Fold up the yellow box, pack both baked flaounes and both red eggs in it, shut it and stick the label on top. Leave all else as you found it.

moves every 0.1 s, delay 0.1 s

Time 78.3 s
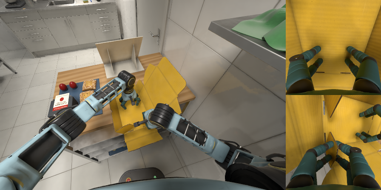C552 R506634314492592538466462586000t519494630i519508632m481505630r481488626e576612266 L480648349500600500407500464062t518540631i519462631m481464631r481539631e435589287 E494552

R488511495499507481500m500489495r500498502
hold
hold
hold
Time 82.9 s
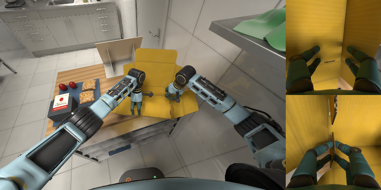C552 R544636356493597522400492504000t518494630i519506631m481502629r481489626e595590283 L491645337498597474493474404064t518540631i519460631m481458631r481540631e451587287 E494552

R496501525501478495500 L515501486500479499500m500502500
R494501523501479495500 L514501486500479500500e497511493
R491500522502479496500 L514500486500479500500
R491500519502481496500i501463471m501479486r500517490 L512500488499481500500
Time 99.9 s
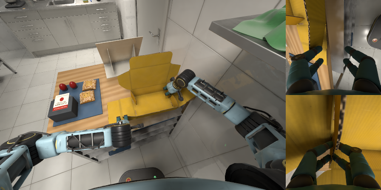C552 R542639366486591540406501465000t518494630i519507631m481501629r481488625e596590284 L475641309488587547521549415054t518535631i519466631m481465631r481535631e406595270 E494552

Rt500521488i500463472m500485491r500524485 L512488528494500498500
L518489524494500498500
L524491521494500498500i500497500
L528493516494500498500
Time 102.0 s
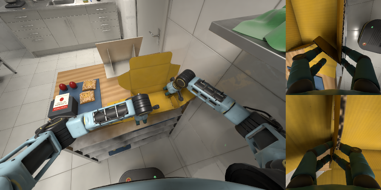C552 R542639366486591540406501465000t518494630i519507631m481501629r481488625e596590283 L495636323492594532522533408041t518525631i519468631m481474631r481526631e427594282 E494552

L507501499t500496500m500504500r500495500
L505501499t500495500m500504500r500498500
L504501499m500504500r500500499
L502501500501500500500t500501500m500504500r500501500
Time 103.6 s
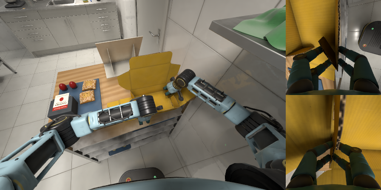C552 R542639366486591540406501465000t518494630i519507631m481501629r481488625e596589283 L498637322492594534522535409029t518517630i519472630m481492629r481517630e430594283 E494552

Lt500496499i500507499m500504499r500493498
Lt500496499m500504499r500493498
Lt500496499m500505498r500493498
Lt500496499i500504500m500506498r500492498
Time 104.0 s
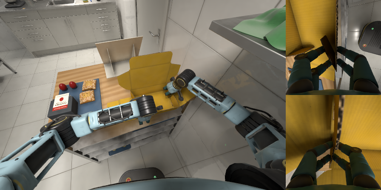C552 R542639366486591540406501465000t518494630i519507631m481501629r481488625e596589283 L498637322492594534522535409021t518514629i519477630m481494629r481515629e430594283 E494552

Lt500496499m500507498
Li500505499
Lm500507497
Li500504499m500508496r500493498
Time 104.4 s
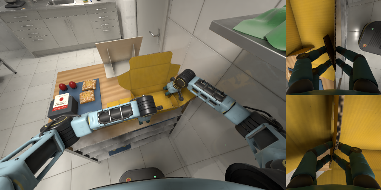C552 R542639366486591540406501465000t518494630i519507631m481501629r481488625e596589283 L498637322492594534522535409016t518513629i519481629m481495629r481513630e430594283 E494552

Lt500496499i500503499m500509495r500492497
hold
hold
Lt500497499
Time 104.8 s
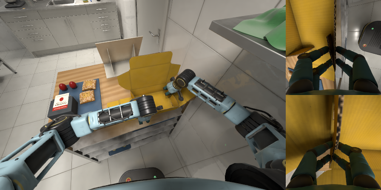C552 R542639366486591540406501465000t518494630i519507631m481501629r481488625e596589283 L498637322492594534522535409012t518512629i519484628m481495628r481512630e430594283 E494552

Lm500509496
hold
Lt500498499m500507497r500495498
Lt500499500m500502499r500498500
Ri500463471r500523485 Lt500501500i500499500m500499500r500501500
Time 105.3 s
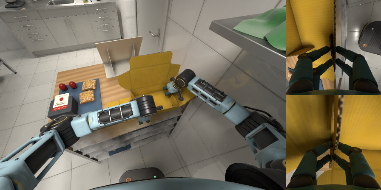C552 R542639366486591540406501465000t518494630i519507631m481501629r481488625e596589283 L498637322492594534522535409012t518512629i519484628m481495629r481513630e430594283 E494552

Lt500503500i500497500m500497500r500503500
Lt500505500i500494501m500495500r500505500
L500500499t500519501i500479502m500475501r500518500
Lt500518501i500476502m500476502r500521500
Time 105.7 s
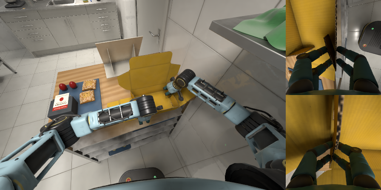C552 R542639366486591540406501465000t518494630i519507631m481501629r481488625e596589283 L498637323492594534522535409021t518516630i519480629m481491629r481517630e430594283 E494552

Lt500513501i500476501m500480502r500514501
Li500487500
Li500499500r500501500
Li500504500m500498500
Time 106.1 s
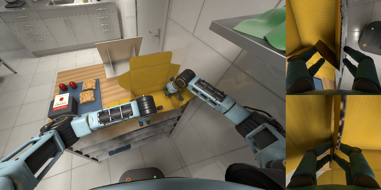C552 R542639366486591540406501465000t518494630i519507631m481501629r481488625e596589283 L499637322492594534522535409061t518532631i519456631m481468631r481534631e430594283 E494552

Li500505501
L500499499i500504501
L500493497i500504501m500499500
L501486495
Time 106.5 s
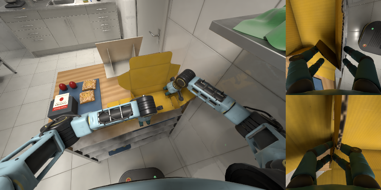C552 R542639366486591540406501465000t518494630i519507631m481501629r481488625e596589283 L499636322492594534522535409056t518532631i519460631m481467631r481533631e430594283 E494552

L502476492i500502500
L502470490499501500500i500500499
L500469494498508501500
L496472502496517502500i500500499
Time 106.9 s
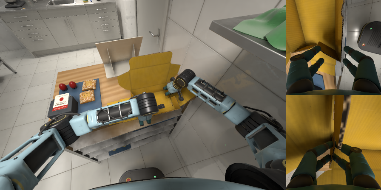C552 R542639366486591540406501465000t518494630i519507631m481501629r481488625e596589283 L499627319493594533520534408055t518532631i519462631m481467631r481533631e430592284 E494552

L491477513494529504500i500503500
L487482521492538505500i500505501
L485485526490543506500
L484486527490546506500i500503500
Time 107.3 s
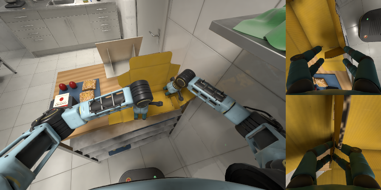C552 R542639366486591540406501465000t518494630i519507631m481501629r481488625e596589283 L496621324499596528487528405052t518532631i519465631m481467631r481533631e427587287 E494552

L485491525490546506500
L486496522490546506500
L487502519490546506500e497480508
L488505518490547506500
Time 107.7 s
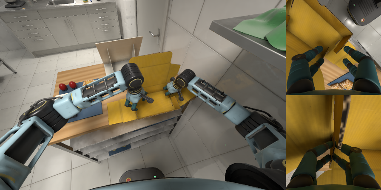C552 R542639366486591540406501465000t518494630i519507631m481501629r481488625e596589283 L491619333503599513432512428050t518532631i519467631m481467631r481533631e423578291 E494552

L487507517490547505500
L488507515490544505500
L492505510494531504500
L496502505497516502500
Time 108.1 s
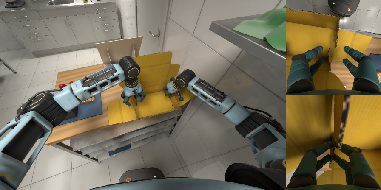C552 R542639366486591540406501465000t518494630i519507631m481501629r481488625e596589283 L487621338501600501405501470050t518532631i519467631m481467631r481533631e425573293 E494552

hold
L499500500
hold
hold
L501512498
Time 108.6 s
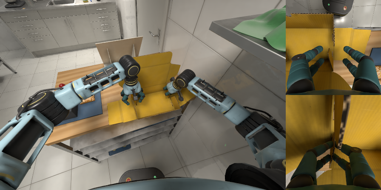C552 R542639366486591540406501465000t518494630i519507631m481501629r481488625e596589283 L487621338500600500403500474050t518532631i519467631m481467631r481533631e425573293 E494552

L502523496
L502531496
L501530498
L500522499
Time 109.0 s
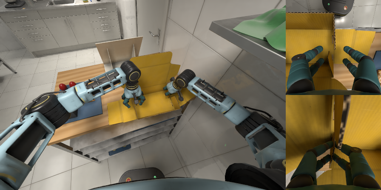C552 R542639366486591540406501465000t518494630i519507631m481501629r481488625e596589283 L487630337500600500403500474050t518532631i519467631m481467631r481533631e426577292 E494552

hold
hold
hold
hold
Lt500485501i500509501
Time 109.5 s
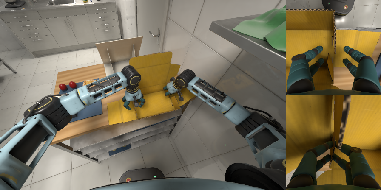C552 R542639366486591540406501465000t518494630i519507631m481501629r481488625e596589283 L487633337500600500403500474050t518532631i519467631m481467631r481533631e426578292 E494552

Lt500485500i500512499
Lt500484500i500512499
Lt500483497i500513498
Lt500483496i500511498
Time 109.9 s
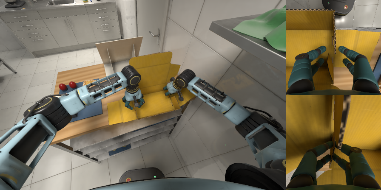C552 R542639366486591540406501465000t518494630i519507631m481501629r481488625e596589283 L487633337500600500403500474026t518518632i519476631m481467631r481533631e426578292 E494552

Li500511498
Li500510498
Li500510498
Lt500496499i500511497
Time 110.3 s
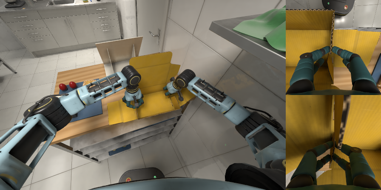C552 R542639366486591540406501465000t518494630i519507631m481501629r481488625e596589283 L487633337500600500403500474000t518503628i519487629m481467631r481533631e426578292 E494552

Lt501494499
Lt501492497
Lt501490495
Lt500489494
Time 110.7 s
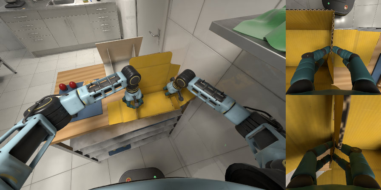C552 R542639366486591540406501465000t518494630i519507631m481501629r481488625e596589283 L487633337500600500403500474000t519503629i519488630m481467631r481533631e426578292 E494552

Ri501463470 Lt500489492
L499503503
L496509510
L495514516
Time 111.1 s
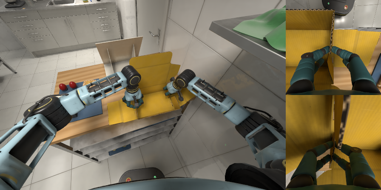C552 R542639366486591540406501465000t518494630i519506631m481501629r481488625e596589283 L487633338500600500403500474000t519501628i519487630m481467631r481533631e427578292 E494552

L494519519
L496517515
L497511509
hold
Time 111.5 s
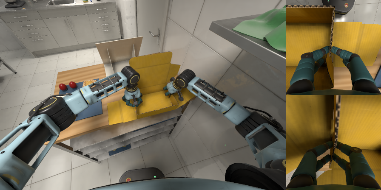C552 R542639366486591540406501465000t518494630i519506631m481501629r481488625e596589283 L486639343500600499403500474000t519500627i519487630m481467631r481533631e429579292 E494552

hold
hold
Lt499502502m500507500r500492501
Lt499503503m500506502r500495502
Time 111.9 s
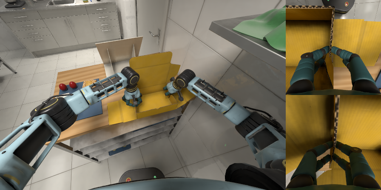C552 R542639366486591540406501465000t518494630i519506631m481501629r481488625e596589283 L485640344500600500403500474000t519501627i519487631m481468631r481532631e430579292 E494552

Lt499503503m500513498r500488499
Lt499499502m500513498r500487498
Lt500495499m500514497r500487497
Lt500491496m500513497r500489498
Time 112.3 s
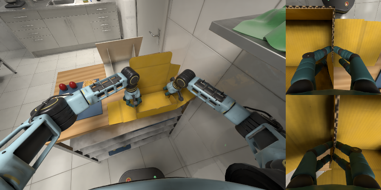C552 R542639366486591540406501465000t518494630i519506631m481501629r481488625e596589283 L485640344500600500403500474000t518506631i519490630m481479631r481521630e430579292 E494552

Lt501490494m500514495r500490498
Lt501491495m500514495r500490498
hold
hold
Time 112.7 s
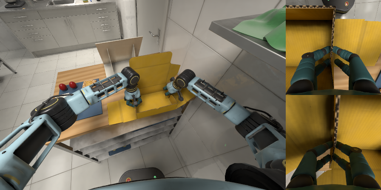C552 R542639366486591540406501465000t518494630i519506631m481501629r481488625e596589283 L485640344500600500403500474000t518503630i519489630m481489629r481508628e430579292 E494552

hold
R498504498501499500500 L498494497500498500500
R495503496501498500500 L496489493
R487502493501496500500 L490488488500497500500
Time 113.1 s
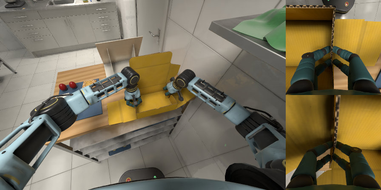C552 R542639366486590540407501465000t518494630i519506631m481501629r481488625e596589283 L485639344500600500404500473000t519503630i519489630m481489628r481506628e429579292 E494552

R479501489500496499500 L482490483500496500500
R471501487500495499500 L474494480500495500500
R466501485 L469496479500496500500
R464501485501497500500 L466498481500497500500r500490496e466499487
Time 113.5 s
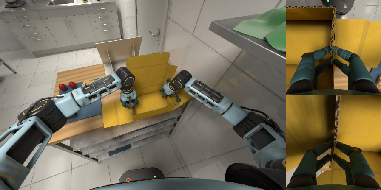C552 R534639362484591539408501460000t518494630i519506631m481501629r481488625e593591283 L478636337500600500405500469000t519503630i519489630m481491628r481507628e419580288 E494552

R463501485 L465499483m500507497
R463501486 L465499485r500489496
R463501486 L464500486m500508497r500489495
R463501486 L464500487r500488494
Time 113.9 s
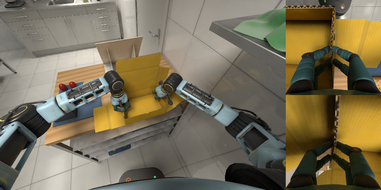C552 R522639358484591539409501459000t518494631i519506630m481501629r481488625e588594285 L467636332500600501405500468000t519503630i519489630m481490628r481505628e407579283 E494552

R463501485 L464500487r500487493
R466502486 L467502487
R471502488 L472504489
R479504491 L480509492
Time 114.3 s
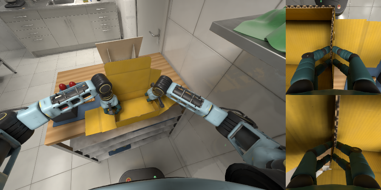C552 R511639354484590539409501459000t518494631i519506630m481501629r481488625e581596287 L455637328500600500405500467000t519503630i519489630m481490629r481504628e399579277 E494552

R486506494 L487511495
L493509497
hold
hold
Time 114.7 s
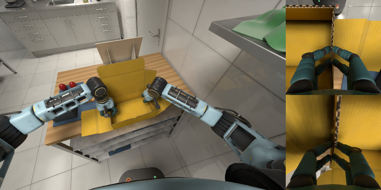C552 R507639354484590540409502459000t518493631i519506630m481501629r481488625e579596288 L452640328500600500405500468000t519503630i519489630m481489629r481504628e396579275 E494552

Lr500496497
L499501499r500492495
Lr500489493
Lr500487493
L499502499
hold
hold
L499502499
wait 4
Ri501464472m501485491
hold
hold
Rt500512495i501480489m500492496r500513494
R497505498t500499500i500500499m500500501r500499500
R497504498t500498500i500502500m500502500r500498500
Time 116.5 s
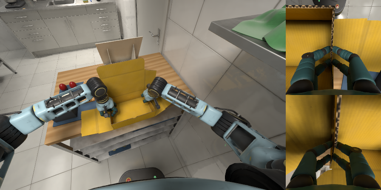C552 R507639354484590540409502459000t518492631i519506630m481501630r481487625e579596289 L452640328500600501405500468000t519503630i519489630m481489629r481503627e396579275 E494552

R498501497t500496500i500504500m500504500r500497500
R501489493t500489499i500513500m500517500r500488502
R505475487t500484499i500518500m500520501r500480504
R513466485t500488500i500513501m500516501r500480505
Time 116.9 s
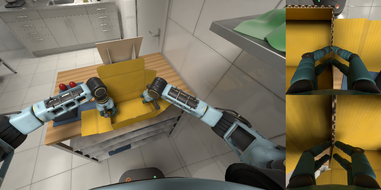C552 R508636351483590540409501459019t518481631i519517630m481514630r481476627e580596288 L452640327500600500405500468000t519503630i519489630m481489629r481503627e396579275 E494552

R522463487t500495501i500506501r500491504
R535462493t500500501r500501502 L500502499
R543464497m500502500r500507500
R535474499r500509500
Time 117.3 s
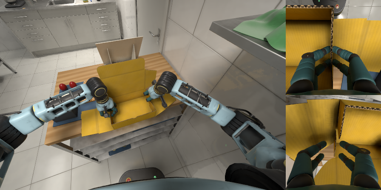C552 R518624348483590540409501459030t518476631i519523631m481522631r481469631e590592286 L452640327500600500405500468000t519503630i519489630m481489629r481503627e396579275 E494552

R520486499r500508500
hold
hold
hold
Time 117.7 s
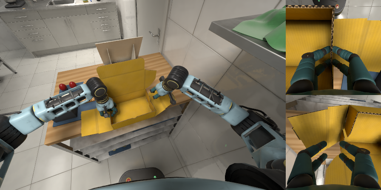C552 R523620348483590540409501459030t518477631i519523631m481523631r481476631e593590285 L452640328500600500405500467000t519503630i519489630m481489629r481503627e396579275 E494552

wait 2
Rt500495501i500506501m500505502r500495502
Rt500482503i500519503m500519503r500482503
Rt500471502i500533502m500532502r500468502
Rt500464499i500537499m500534500r500463499
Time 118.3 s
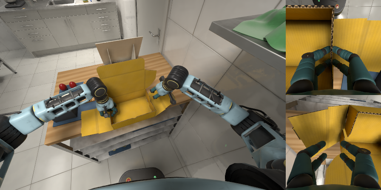C552 R523620348483590540409501459051t518466634i519533634m481533633r481467634e593590285 L452640328500600501405500468000t519503630i519489630m481489629r481503627e396579275 E494552

Rt500474497i500528497m500528497r500472497
hold
hold
hold
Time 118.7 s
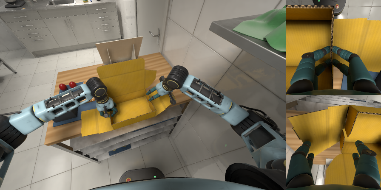C552 R523620348483590540409501459112t518435632i519565632m481564632r481436632e593590285 L452640328500600501405500468000t519503630i519489630m481489629r481503627e396579275 E494552

R518500507493500501500t500504500i500496500m500496500r500504500
R537500515487501502500t500511500i500488500m500488500r500511500
R551500521482502503500t500511500r500511500
R555500522480502504500t500510499i500490499m500489499r500510499
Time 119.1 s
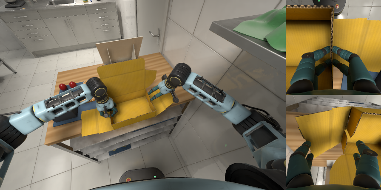C552 R528621350483593534409498459106t518439632i519561632m481561632r481439632e595588285 L452640328500600501405500468000t519503630i519489630m481489629r481503627e397579275 E494552

R555501522480502504500t500510499i500491499m500490499r500510499
R555500523480502504500t500510498i500490499m500489498r500510499
R555501523481502503500t500503500i500495500m500495500r500505500
R552503521481501503500t500513500i500480500m500480500r500519500
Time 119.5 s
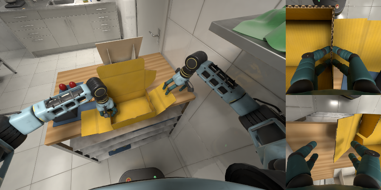C552 R549621358478597508408482464077t518455630i519547631m481546630r481453631e596582288 L452640327500600501405500468000t519503630i519489630m481489629r481503627e396579275 E494552

R538512515485501504500t500504500i500496500m500494500r500505500
R521524508489501504500t500511498i500486499m500485497r500515499
R504536501494500505500t500496499i500505498m500507499r500495498
R495540497497500505500t500495499m500508499
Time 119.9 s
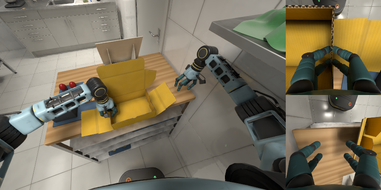C552 R561626363472596491410471469057t518463630i519536631m481533630r481465631e592580293 L452640327500600501405500468000t519503630i519489630m481489629r481503627e396579274 E494552

R493530497
R496516498
hold
hold
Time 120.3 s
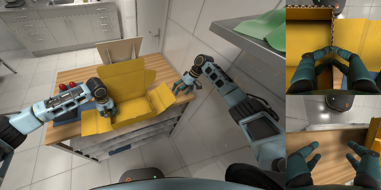C552 R560635363468594489411466469069t518457629i519542630m481542629r481458630e590583293 L452640327500600501405500468000t519503630i519489630m481489629r481503627e396579274 E494552

hold
R492500496497500507500
R484501493495500514500
R477498491494500518500
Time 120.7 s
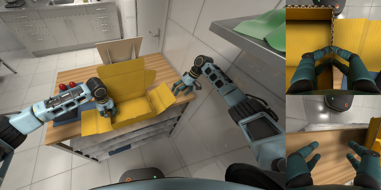C552 R558636362464593488412462470070t518457629i519543630m481543629r481457629e590583293 L452640327500600501405500467000t519503630i519489630m481489629r481503627e396579275 E494552

R475493491494500517500
R474488491495500514500
R474487490495500513500
R472487489496500513500
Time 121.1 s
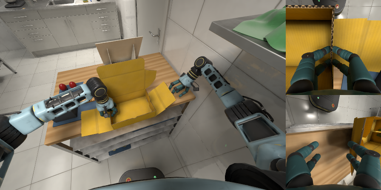C552 R550633359448583482421445473070t518457629i519543630m481543629r481457629e588585293 L452640327500600501405500467000t519503630i519489630m481489629r481503627e396579274 E494552

R471488489496500513500
R471488489497500509500
R471488489
R471486489
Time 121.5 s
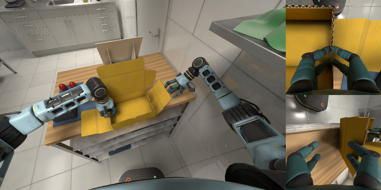C552 R540629356437575479429434476070t518457629i519543630m481543629r481457629e586588292 L452640327500600501405500467000t519503630i519489630m481489629r481503627e396579274 E494552

R470487488
R470488488
R470490489
R470493489499500502500
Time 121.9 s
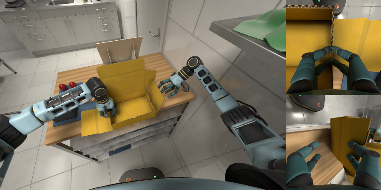C552 R528625352437575479429434476069t518457629i519542630m481543629r481457629e585590290 L452640327500600501405500467000t519503630i519489630m481489629r481503627e396579275 E494552

R469497489499500503500
R468500488e492506500
R469503488499500502500i500501500e492506500
R470507488500500500500i500502500
